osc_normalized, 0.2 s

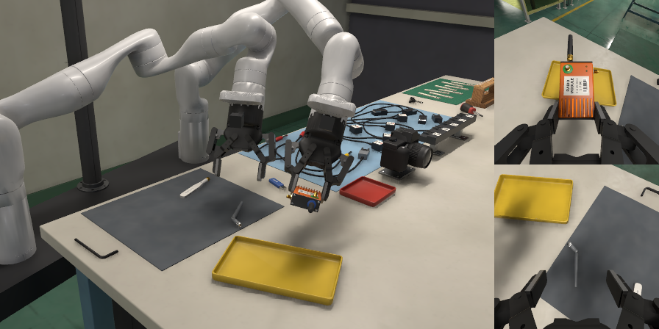R 474 -47 89, 17 -46 -87, -94 -34 0, 85. L 649 -72 115, 13 -73 -67, -93 -32 16, 49. Camera 973 -827 520, -48 78 -41, 85 53 2

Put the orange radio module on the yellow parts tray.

[0.006, 0.014, -0.006, -0.009, -0.001, -0.020, -0.99, 0.000, 0.000, 0.000, 0.000, 0.000, 0.000, 0.07]
